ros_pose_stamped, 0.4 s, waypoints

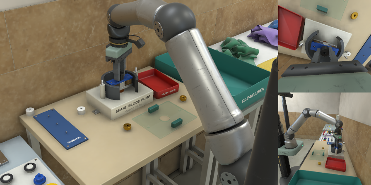R 634 -103 117, 0 0 -100, -38 93 0, 27. Camera -239 576 710, 64 -57 -52, -66 -75 1
pose: {position: {x: 0.6344, y: -0.1032, z: 0.1167}, orientation: {x: 0.192, y: -0.981, z: 0.000, w: 0.001}}
gripper: {position: 0.0270}

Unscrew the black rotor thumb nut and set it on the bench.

pose: {position: {x: 0.6344, y: -0.1032, z: 0.1167}, orientation: {x: 0.337, y: -0.941, z: 0.000, w: 0.001}}
gripper: {position: 0.0167}
